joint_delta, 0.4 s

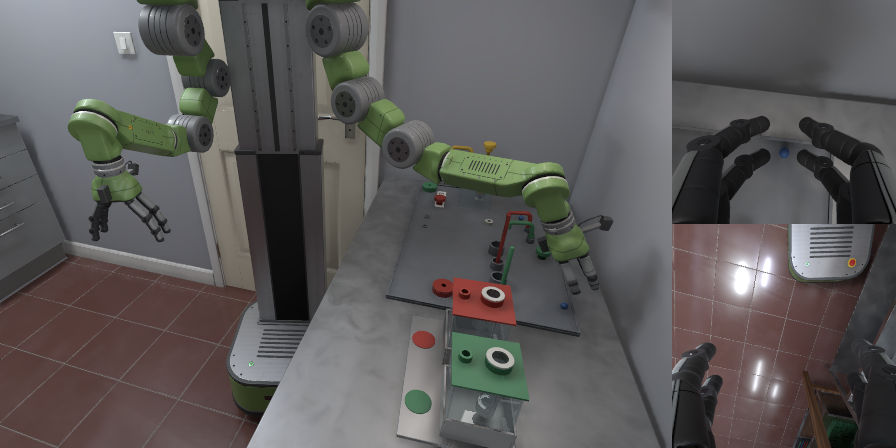R joints 13 -40 73 85 105 164 2, 373 -265 972, 0 0 -100, 0 100 0, 126, tips 18 -74 147, 18 74 147, -18 74 147, -18 -74 147. L joints 53 23 27 43 143 79 -82, 420 743 893, 8 50 -86, 99 -17 0, 28, tips 19 22 147, 18 -22 147, -18 -21 147, -18 22 147. Torso joints 776. Base. Camera 1124 243 1454, -85 -4 -52, -4 100 -1

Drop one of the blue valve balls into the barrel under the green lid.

R500499500500500500500500 L497493491505501474518500t500500500i500500500m500500500r500500500 B500500500
